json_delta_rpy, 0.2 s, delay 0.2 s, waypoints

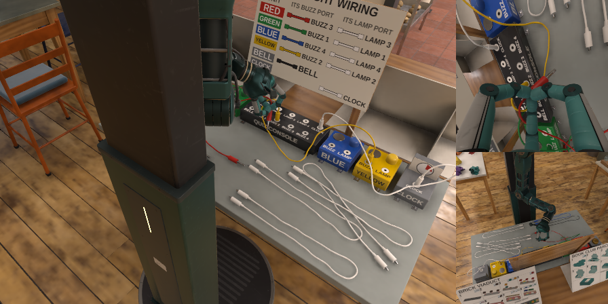R 349 -4 123, 31 -29 -90, -50 76 -42, 0, tips 0 -9 137, 5 3 134, -8 5 138. Base. Camera -417 -411 781, 57 43 -70, 60 -80 1

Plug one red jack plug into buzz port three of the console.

{"arm": {"position": {"x": 31.0, "y": -30.5, "z": 25.2}, "rotation": {"roll": 5.8, "pitch": -11.0, "yaw": -12.5}, "grip": 0.01, "thumb": {"thumb_x": 0.0, "thumb_y": 14.9, "thumb_z": -11.5}, "index": {"index_x": -11.8, "index_y": -6.9, "index_z": -10.6}, "middle": {"middle_x": 18.9, "middle_y": -11.0, "middle_z": -17.4}}}
